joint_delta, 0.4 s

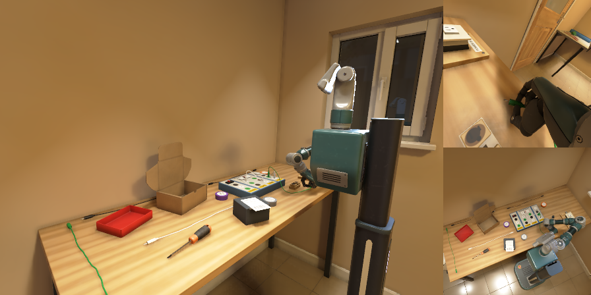R joints 89 73 -116 131 81 -108 -141, 273 -341 15, 11 -23 -97, -89 -46 0, 1, tips 17 35 105, 19 57 107, 7 45 62, -10 43 56, -22 42 51. Torso joints 667. Base. Camera -202 918 453, 68 -71 -16, -72 -70 2

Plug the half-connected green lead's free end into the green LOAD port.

R543467552430721542553499t503517490i503484490m500499500r500500500l500500500 B500500500
